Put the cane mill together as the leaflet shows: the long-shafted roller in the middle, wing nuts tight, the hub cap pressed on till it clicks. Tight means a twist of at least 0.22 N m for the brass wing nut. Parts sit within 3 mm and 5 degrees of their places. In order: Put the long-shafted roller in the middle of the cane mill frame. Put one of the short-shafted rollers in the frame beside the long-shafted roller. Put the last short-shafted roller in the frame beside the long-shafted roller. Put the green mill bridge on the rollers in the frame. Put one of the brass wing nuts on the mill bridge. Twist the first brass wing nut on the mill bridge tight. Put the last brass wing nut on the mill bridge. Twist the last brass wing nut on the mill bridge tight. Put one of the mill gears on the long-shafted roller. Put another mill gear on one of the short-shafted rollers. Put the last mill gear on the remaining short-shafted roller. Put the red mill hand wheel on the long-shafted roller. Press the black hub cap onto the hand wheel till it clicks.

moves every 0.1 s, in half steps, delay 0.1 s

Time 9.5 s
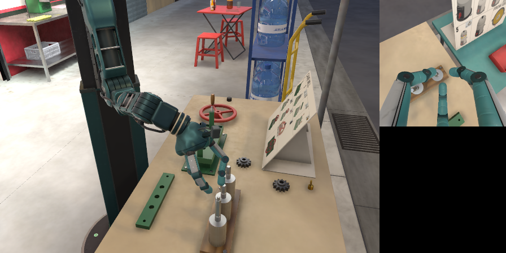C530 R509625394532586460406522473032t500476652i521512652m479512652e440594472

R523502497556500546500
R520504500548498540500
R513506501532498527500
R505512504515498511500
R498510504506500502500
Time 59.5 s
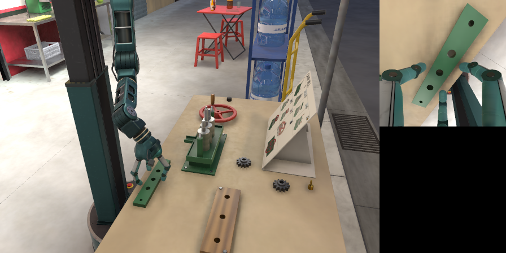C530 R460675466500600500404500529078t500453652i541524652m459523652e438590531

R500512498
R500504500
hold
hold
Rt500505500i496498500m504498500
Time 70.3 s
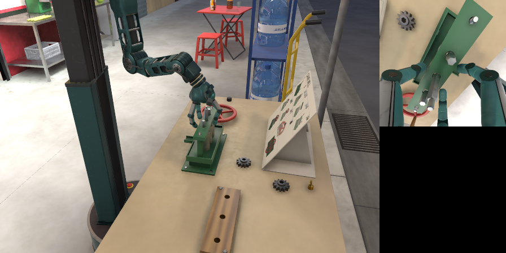C530 R509644513503600500404503527072t500453652i537521652m463521652e441597560

R500494500i498499501m502499501
R500474500t500507500i493496500m507496500
R502450502498498498500t500512500i490494500m510494500
R508430503485490483500t500512500i490494500m510494500
R516424507472480464500t500503499i495497499m504497499
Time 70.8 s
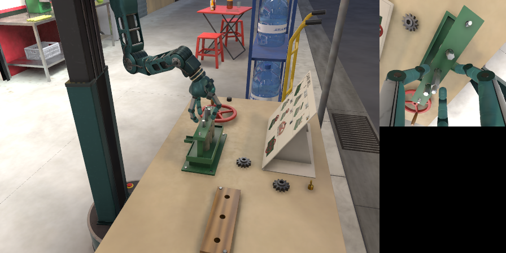C530 R510637513505600498403505525055t500464652i531518652m469518652e442597560

R521428513463476452500t500513496i483490494m517490494
R527432520458474443500t500501500i499499500m501499500
R534432532458472443500t500511497i488493495m512493495
R541430543459470447500t500497502i506504503m494504503
R550428559470462468500
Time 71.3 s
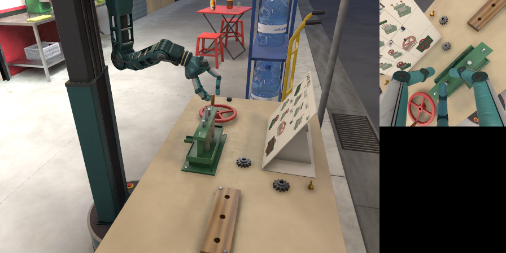C530 R518617518551581472414551493029t500474650i518511649m481511649e427597573

R553430580481456489500
R550442599486452499500
R539460615490448499500
R526478624494446496500
R514492627497446490500
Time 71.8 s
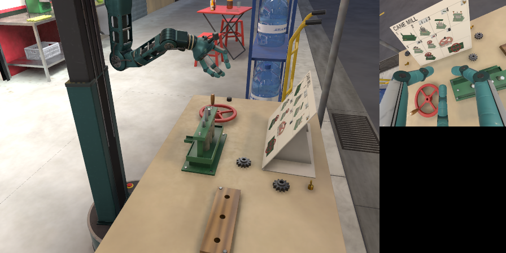C530 R530602542568572485431554452043t500470652i526515653m474515652e425597571

R504506627495450484500
R501516616491458479500
R502520588489472483500
R504518558491482489500
R504512528
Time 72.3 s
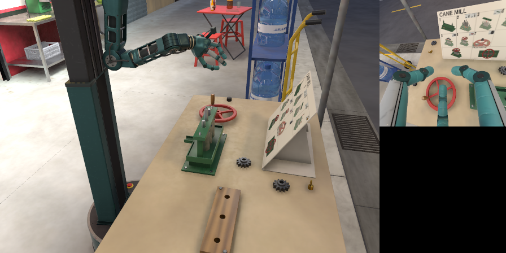C530 R532604571578562505460556428043t500470652i526515653m474515652e418596570

hold
R500502502500500500500
hold
hold
B501500500
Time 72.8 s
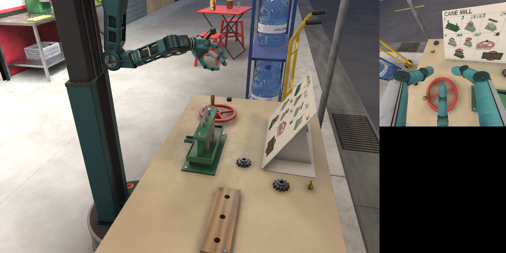C530 R533605573579561506462556426043t500470652i526515653m474515652e417596569

B508500500
B520500500
R506502498 B534500500
B547500500
B556500500
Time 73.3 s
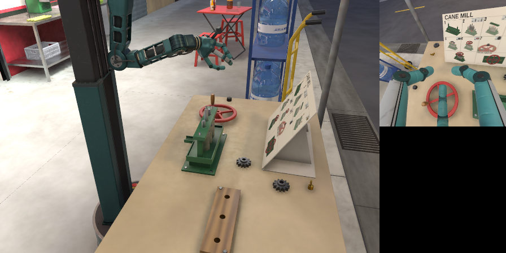C530 R541605573579561506463556426043t500470652i526515653m474515652e425596569

B561500501
B561500501
B558500501
B551500500
B540500500
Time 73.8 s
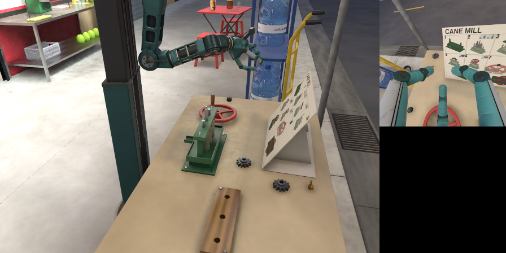C530 R574605570579561506462556426043t500470652i526515653m474515652e456596566

B526500500
B512500500
hold
hold
hold
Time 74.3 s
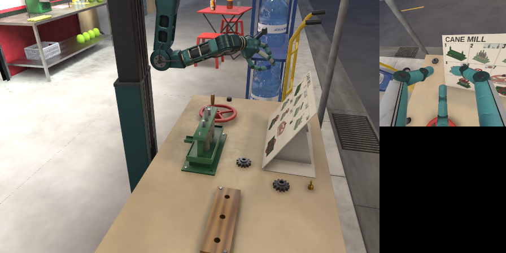C530 R584605569579561506462556426043t500470652i526515653m474515652e468596565

hold
hold
hold
hold
hold
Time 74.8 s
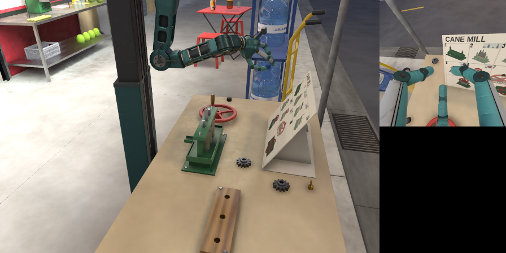C530 R584605569579561506462556426043t500470652i526515653m474515652e468596565

hold
hold
R502504500
R502512500e500510500
R500524500e500524500
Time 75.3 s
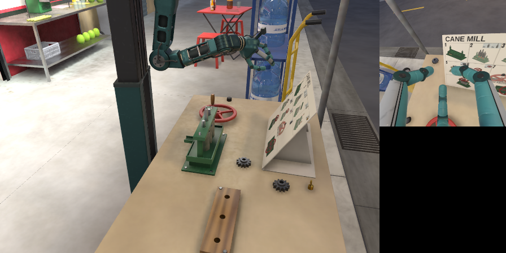C530 R583606569579561506462556426043t500470652i526515653m474515652e468596565

R498534500e500538500
R500544500e500542500
R500552500e498542500
R500552500e498542500
R500546500e498542500
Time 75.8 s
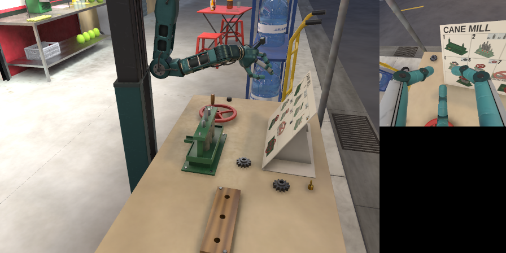C530 R583617569579561506463556426043t500470652i526515653m474515652e468605565

R500542500e500542500
R500542500e500542500
R500540500e502542500
R500538500e500542500
R500538500e500542500
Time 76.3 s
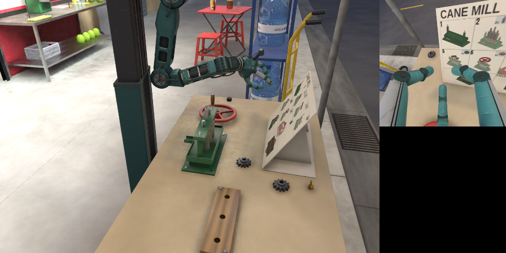C530 R583628569579561506463556426043t500470652i526515653m474515652e468616565

R500542500e500542500
R500542500e500542500
R500542500e500542500
R500542500e500542500
R500538500e502542500
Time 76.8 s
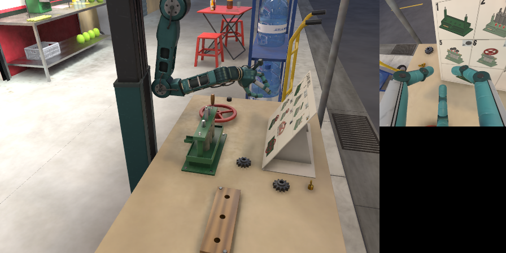C530 R583639569579561506463556426043t500470652i526515653m474515652e468627565

R500528500e504542500
Re504526500
hold
hold
R500502500
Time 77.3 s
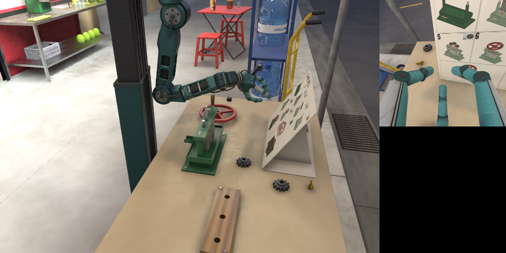C530 R583644569579561506463556426043t500470652i526515653m474515652e468635565

hold
hold
R511508513498498500500
R528516530498494498500
R547526553498486496500
R559534570500478494500
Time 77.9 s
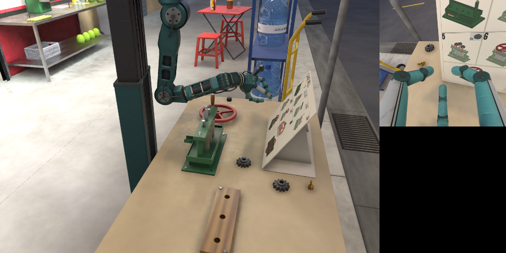C530 R587646574579560508465555424043t500470652i526515653m474515652e470635564

R569542579498476496500
R575546581494476496500
R575550577492478497500
R574554569492480499500
R563546554491486511500
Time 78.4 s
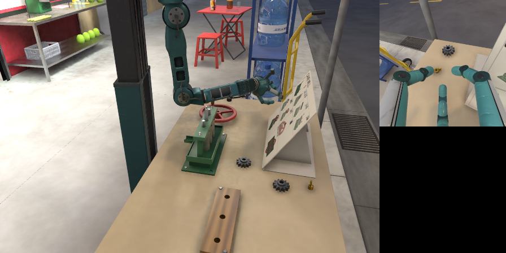C530 R604657592579558520482553417043t500470652i526515653m474515652e490637562

R548532537486490531500
R534518524483492551500
R525512516480496563500
R521508511477498569500
R519506509475498571500
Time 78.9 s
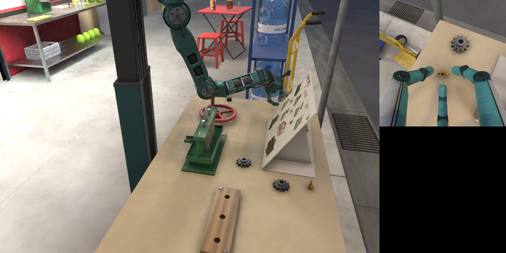C530 R616666602549586516474532409044t500470652i526515653m474515652e515631566

R517504509478498567500
R513504509480498559500
R508508507487498539500
R502512502495498520500
R498512500497500508500
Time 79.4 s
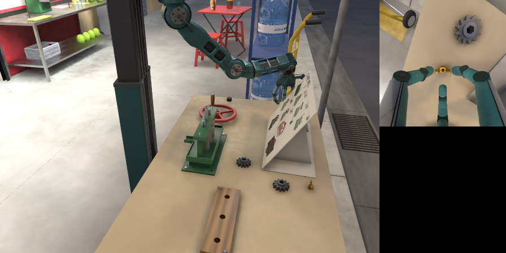C530 R618669604501600501467501405044t500470652i526515653m474515652e546611574

hold
hold
hold
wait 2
R500502498
hold
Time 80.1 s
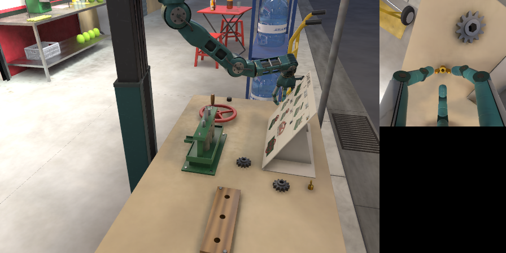C530 R618669604500600500467500406044t500470652i526515653m474515652e548609574

hold
R502518500500498500500
R500534500
R500536500
R500528500500500498500
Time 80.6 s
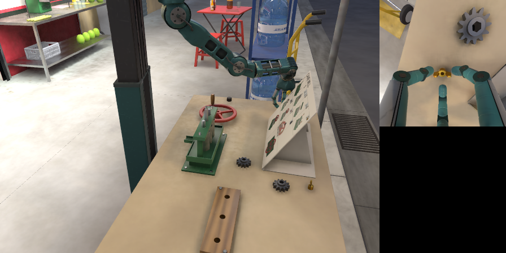C530 R618674604499600500468500405044t500470652i526515653m474515652e548608574

R500516500
hold
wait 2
Rt500502500i497498500m502499500
Rt500505500i495497500m504497500
hold
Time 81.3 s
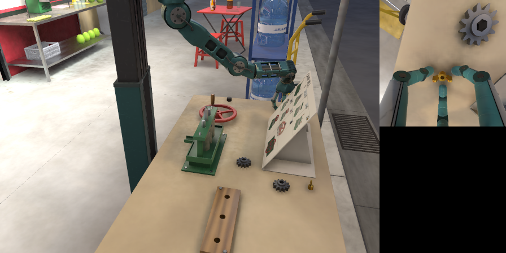C530 R618677604500600500468500405043t500470652i526515653m474515652e549608574

Rt500505500i495497500m504497500
Rt500504500i495497500m504497500
Rt500504500i495497500m504497500
Rt500504500i495497500m504497500
Rt500504500i495497500m505497500
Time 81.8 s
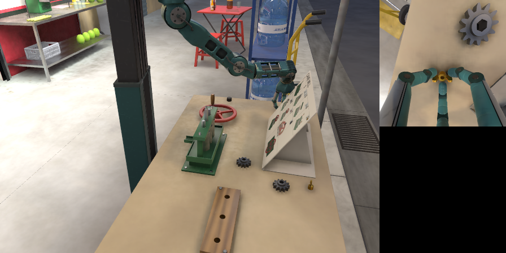C530 R618677604500600500468500405027t500478652i518510653m481511653e548608574

Rt500505500i495497500m505497500
Rt500505500i495497500m505497500
Rt500505500i495497499m501500499
Rt500505500i499500499m500500499
Rt500503500
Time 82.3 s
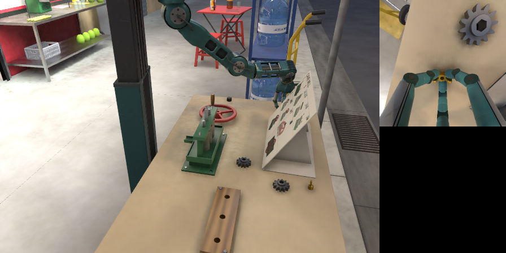C530 R618677604500600500468500405016t500484653i512507653m485509653e549608574

Rt500503498i494497497m508496497
Rt500505497i489494495m512493495
Ri491495496m511494496
Rt500504498i494497498m508496497
hold
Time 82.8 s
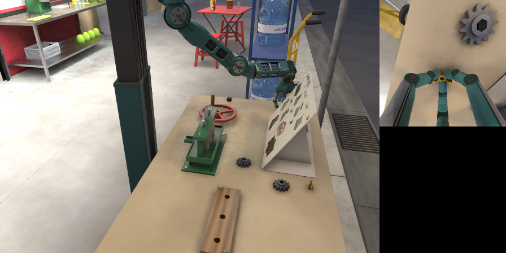C530 R618677604500600500468500405013t500485653i511506652m485509653e548608574

Ri494497497
hold
hold
R500474500500498500500
R500444500500496500500
R502412502502494500500
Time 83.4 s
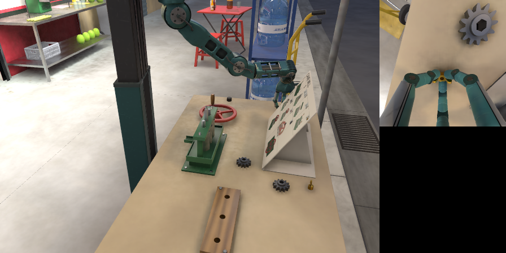C530 R618675604500600500469500405013t500485653i511506653m485509653e548608574

R502392502502490500500t500506497i493497496m509495495
R502378502500488500500i492496496m510494495
R502376502500486502500t500507497i491496496
R502382504500486502500i491496496
R502390504500486502500i491496496
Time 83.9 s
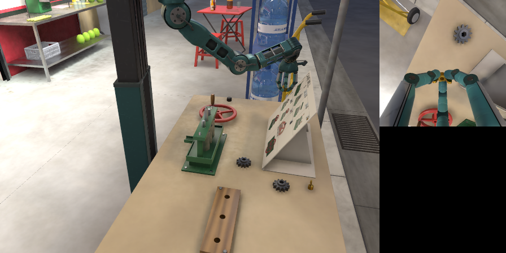C530 R618648604501600501478501403013t500485652i511506652m485509653e551605574

R500416502500488502500i491496496
R500444502500492502500
R500472500i491496496
Ri491496496
Ri491496496m510494495
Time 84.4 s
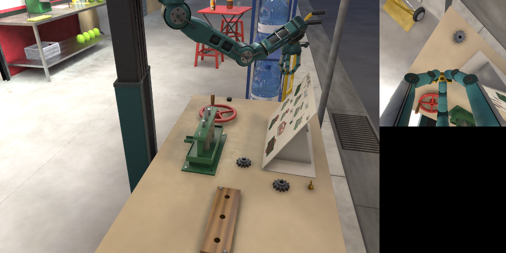C530 R618628605500600501486501401013t500485652i511506653m485509653e556597575

Ri491497495
Ri491497495
Ri491497495 B495500495
Ri491497496 B486500486
Ri492497496 B476501475
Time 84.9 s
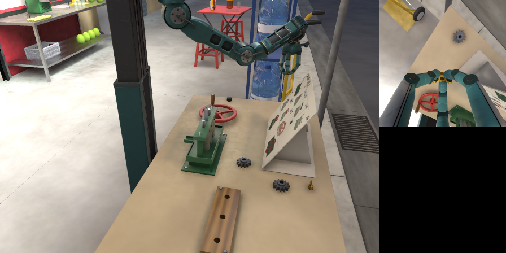C530 R618628604500600501486501401013t500485652i511506653m485509653e556597575

R494494498i491497496 B466501465
R494494496500500498500i491497496 B457502457
Ri491497496 B449502450
Ri491497496 B443503443
Ri491497496 B437503437
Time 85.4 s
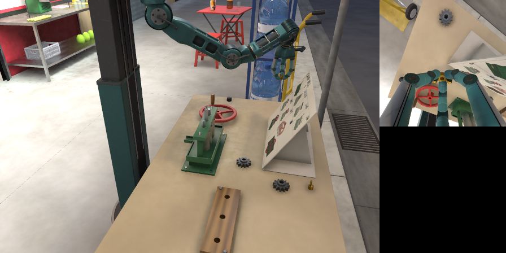C530 R604628585500600501472501404013t500485652i511506653m485509653e538597565

Ri491497496 B433504433
R496498501i491497496 B430504431
Ri491497496 B430505430
Ri491497496 B431505430
Ri491497496 B433504433
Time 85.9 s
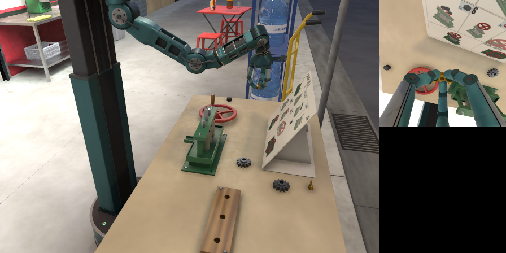C530 R574628561500600501452501412013t500485652i511506653m485509653e501597555

Ri491497496m510493495 B436504438
Ri492497496m510493495 B441504442
Ri492497496m510493495 B447503448
Ri492497496m510493495 B455502457
R504502500i492497496m510493495 B464502465
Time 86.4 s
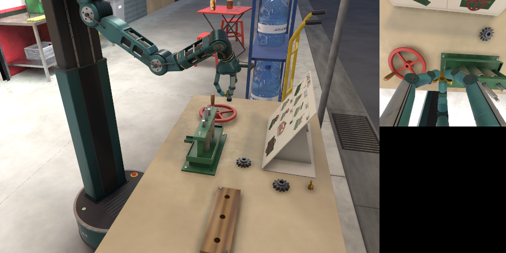C530 R533628541501600500431501427013t500485652i511506653m485509653e466597553

R507504500i492497496m510493495 B473501473
Ri492497496m510493495 B483501485
R506502501i492498496m510493495 B493501494
R503502500i492498496m510493495
Ri492498496m510493495
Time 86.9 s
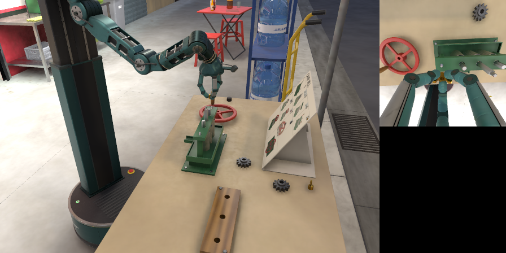C530 R519628538501600500425501433013t500485652i511506653m485509653e453597555

Ri492498496m510493495
Ri492498497m510493495
Ri492498497m510493495
Ri492498497m510493495
Ri492498496m510493495
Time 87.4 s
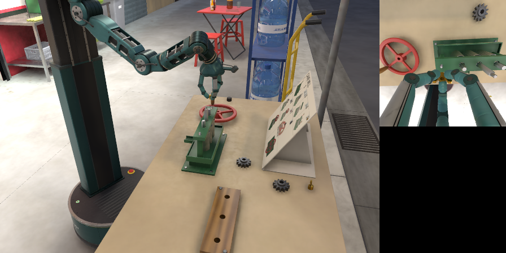C530 R519628538500600500425501433013t500485652i511506653m485509653e453597555

Ri492498496m510493495
Ri492498496m510493495
Rt499506497i492498497m510493495
R501504502498496501500t499506497i492498497m510493495 B500500500
R505516504497492502500t499506497i492498497m510493495
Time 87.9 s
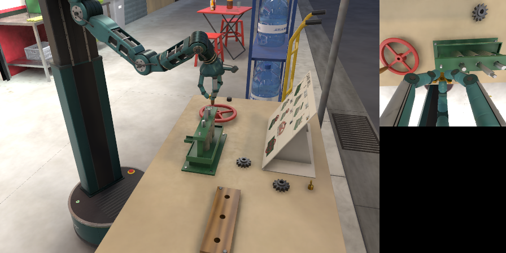C530 R520628537500600500425501434013t500485652i511506653m485509653e453597555

R506522505497490502500t499506497i492498496m510493495
R505520504t499506497i492498496m510493495
R501512502t499506497i492498496m510493495
R498506501t499506497i492498497m510493495
R500502500499500498500t499506497i492498497m510493495
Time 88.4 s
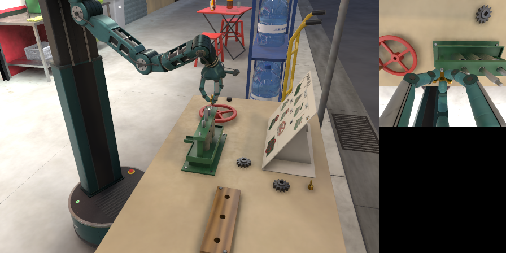C530 R521633538499600499429498430013t500485652i511506653m485508653e454597556

Rt499506497i492498497m510493495
Rt499506497i492498496
Rt499506497i492498496
Rt499506497i492498496
Ri492498497m510493495
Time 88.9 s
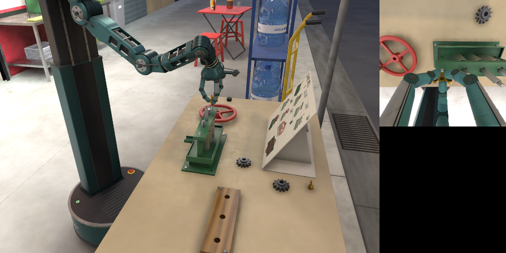C530 R521633538499600498429498430013t500485652i511506653m485508653e454597556

Ri492498497m510493495
R499502498498498501500i492499497m510493495
R499506498497498502500t499506498i492498497m510493495
R498510501497498502500t499506498i492498497m510493495
R498510501497498502500t499506497i492498496m510493494
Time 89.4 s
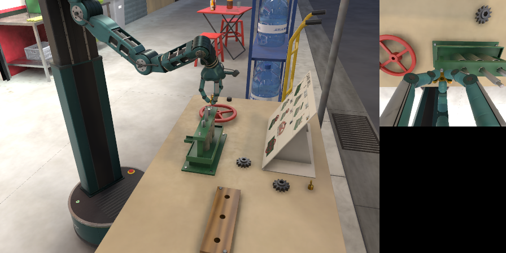C530 R521633538499600497430497429013t500485652i511506653m485508653e454597557

R498510501497498502500t499506497i492498496m510493495
R500510500t499506497i492499496m510493495
R500512500i492499497m510493495
R500512500i492499497m510493495
R500512500i492499497m510493495
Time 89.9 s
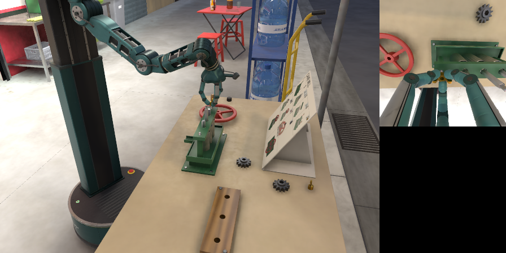C530 R520636538497600495431495428013t500485652i511506653m485508653e454598557

R500512500t499506497i492499496m510493494
R500512500t499506497i492499496m510493494
R498508501i492499497m510493495
R497506500t499506498i492499497m510493495
Rt499506498i492499497m510493495
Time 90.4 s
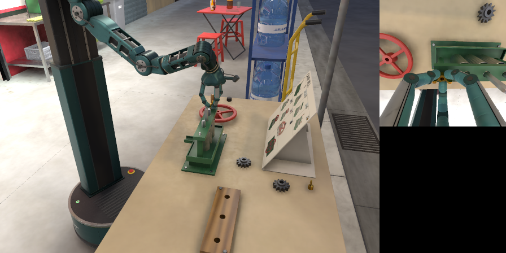C530 R520639538498600495431495428013t500485652i511506652m486508652e453599558

R497504500501500502500t499506498i492499497m510493495
R500500500t499506497i492499497m510493495
Rt499506497i492499497m510493495
R500502500500500500500t499506497i492499497m510493495
Ri492499497m510493495
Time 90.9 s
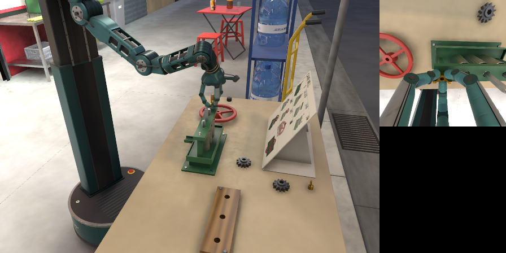C530 R521639538497600495431495428013t500485652i511506653m485508653e454598557

Rt499506498i492499497m510493495
Rt499506498i492499497m510493495
R497502500500508500500t499505498i493499497m508493495
R497502500500522500500t499506497i492499497m509493495
R497504500500540500500i492499497m510493495
R497504500501556502500i492499497m509493495
